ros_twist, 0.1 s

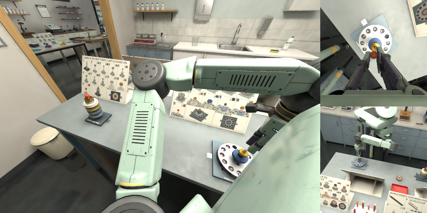R 201 -416 157, 1 0 -100, 10 -99 0, 16. Base. Head -34 40. Camera 226 -48 491, 63 -43 -64, -56 -83 0

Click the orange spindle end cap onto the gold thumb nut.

twist: {linear: {x: -0.023, y: -0.006, z: -0.005}, angular: {x: 0.00, y: 0.00, z: 0.00}}
gripper: {position: 0.000}
cmd_vel: {linear: {x: 0.000, y: 0.000}, angular: {z: 0.00}}
head: {pan: 0.00, tilt: 0.00}
